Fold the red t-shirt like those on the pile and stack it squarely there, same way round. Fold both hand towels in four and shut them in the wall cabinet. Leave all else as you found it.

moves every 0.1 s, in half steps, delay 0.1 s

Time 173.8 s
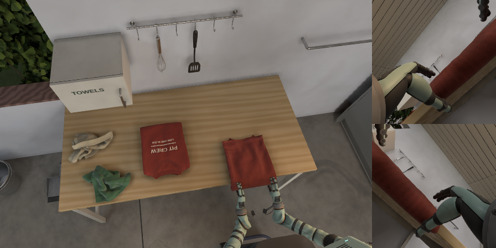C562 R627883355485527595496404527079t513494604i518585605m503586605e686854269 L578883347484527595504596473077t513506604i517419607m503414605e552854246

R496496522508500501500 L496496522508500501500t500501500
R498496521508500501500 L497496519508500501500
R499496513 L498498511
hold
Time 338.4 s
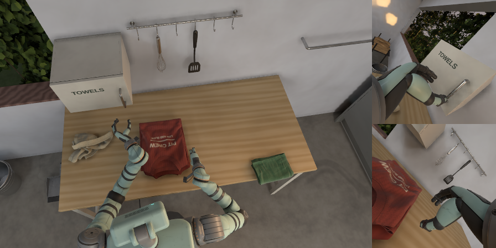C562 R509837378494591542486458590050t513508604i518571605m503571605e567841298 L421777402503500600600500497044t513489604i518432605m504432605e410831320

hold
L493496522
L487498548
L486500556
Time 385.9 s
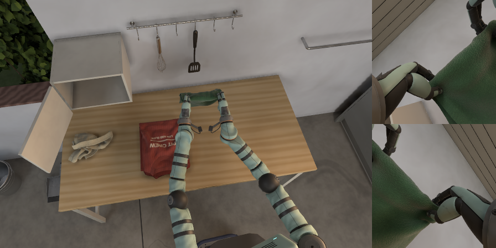C562 R531766430488538592495407537006t512533603i518551606m504552606e582790327 L491766427498538593501593462007t514471604i519452606m508452606e478788306

B507572508
B507571507
B507571507
B507569507
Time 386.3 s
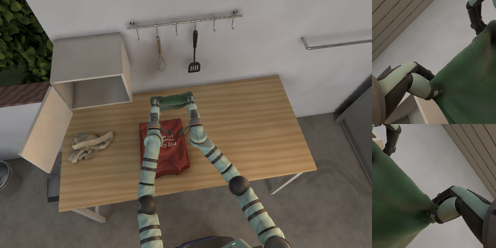C562 R495766425486538592494407537006t513533603i518551606m504552606e548790324 L455765421496538593501593462007t514471604i519452606m508452606e445788300

B507566506
B506563506
B506561506
B506558506
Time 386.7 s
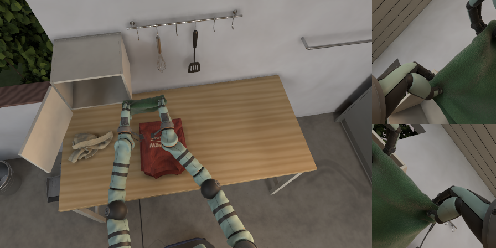C562 R461766421484538591494407537006t513533603i518551606m504552606e518790320 L421766416494538592502593462007t514471604i519452606m508452606e415788294

B506554506
B505549505
B504545504
B504540504
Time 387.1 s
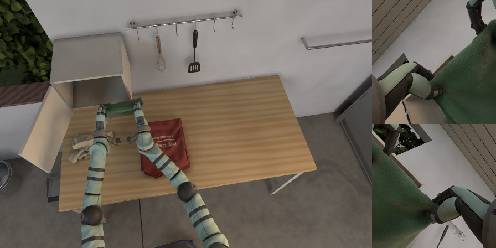C562 R438766417483538591493407537006t513533603i518551606m504552606e500790318 L398766411493538592503593463007t514471604i519452606m508452606e397788290

B504535504
B503529503
B502524502
B502519502
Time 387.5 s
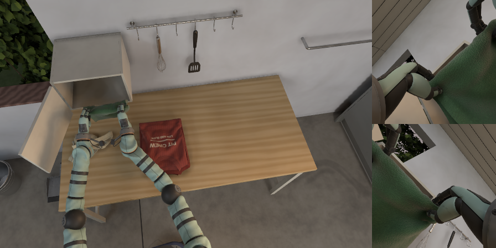C562 R420766413482538591493407537006t513533603i518551606m504552606e483790315 L380766407492538592503593463007t514471604i519452606m508452606e381788287

B502513501
B501507501
hold
hold
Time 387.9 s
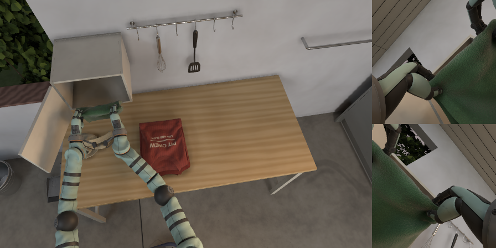C562 R413766412482538591492407537006t513533603i518551606m504552606e477790314 L373766406491538592503593463007t514471604i519452606m508452606e374788285

hold
hold
hold
L500496493
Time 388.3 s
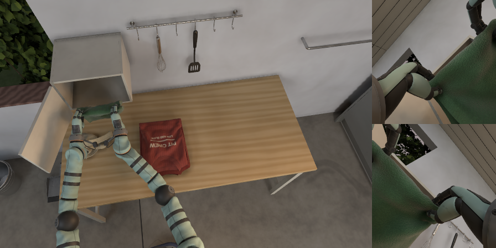C562 R414765412481538591493407537006t513533603i518551606m504552606e476790314 L374765406491538592503593463007t514471604i519452606m508452606e374788285

B502500500
B508499500
L502496496 B518498501
B528497501
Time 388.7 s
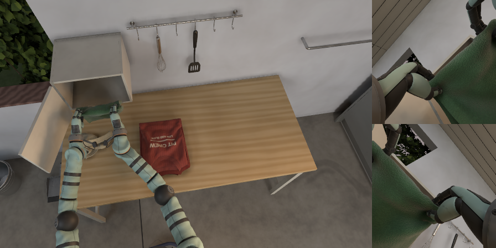C562 R413765412481537591493407537006t513533603i518551606m504552606e476790315 L374765406491537592503593463007t514471604i519452606m508452606e374788287

B536496501
B543495501
B549495502
B553495502
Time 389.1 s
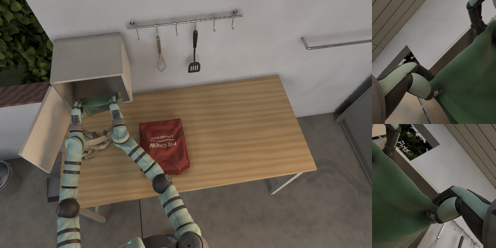C562 R409766431481538591492407537006t513533603i518551606m504552606e472789336 L370766425491538592504593462007t514471604i519452606m508452606e371787307

B555494502
B556494502
B554494502
B550494501
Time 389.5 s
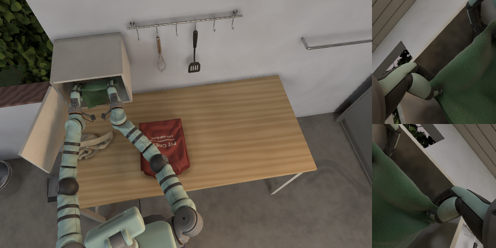C562 R403766455481538591492407537006t513533603i518551606m504552606e467790360 L364766448490538592504593463007t514471604i519452606m508452606e365788330

B545495501
B538496501
B530497501
B521498501
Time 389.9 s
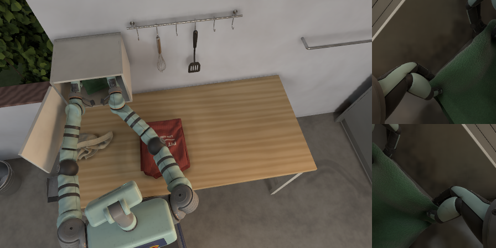C562 R400766472480538590492407537006t513533603i518551606m504552606e464790374 L360766466490538592504593462007t513471604i519452606m508452606e362788344

B511499501
hold
hold
hold
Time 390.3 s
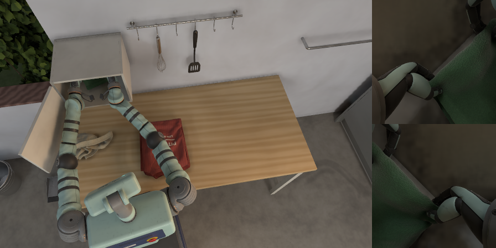C562 R398766477480538591492407537006t513533603i518551606m504552606e463790380 L358766471490538592504593463007t513471604i519452606m508452606e360788349

hold
hold
hold
hold
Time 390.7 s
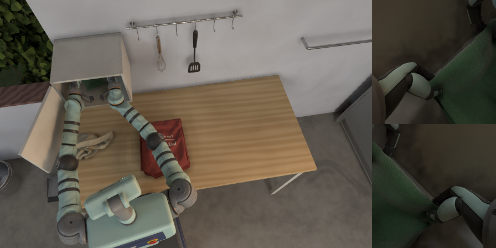C562 R398766477480538591492407537006t513533603i518551606m504552606e462790380 L358766470490538592504593463007t513471604i519452606m508452606e361788350

hold
hold
hold
L503496493
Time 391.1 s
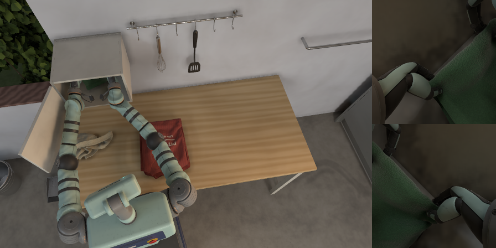C562 R398765477480537591492407537006t513533603i518551606m504552606e462790380 L358765470490538592504593463007t513471604i519452606m508452606e361788349

hold
hold
hold
hold
